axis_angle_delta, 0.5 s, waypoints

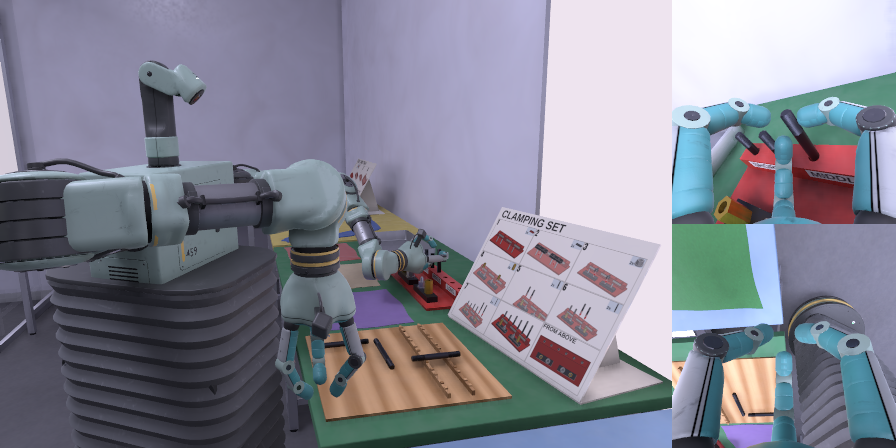R 481 -301 160, 0 0 -100, -100 8 0, 25, tips 0 -21 147, 18 11 147, -18 10 147. L 497 585 100, 56 83 -3, 83 -56 1, 28, tips 0 22 133, 19 -11 132, -18 -11 132. Base. Camera 707 -835 486, -34 92 -20, 94 34 -3

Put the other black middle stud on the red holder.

right position: 0.0 0.0 0.0; gripper: 2.6; thumb: 0.0 0.0 0.0; index: 0.1 0.0 0.0; middle: 0.0 0.0 0.0
left position: 0.3 -6.8 2.9; rotation: -0.57 0.81 -0.14 9.6; gripper: 2.8; thumb: 0.0 0.0 0.0; index: 0.0 0.0 0.0; middle: 0.0 0.0 0.0
base: 0.0 0.0 0.0
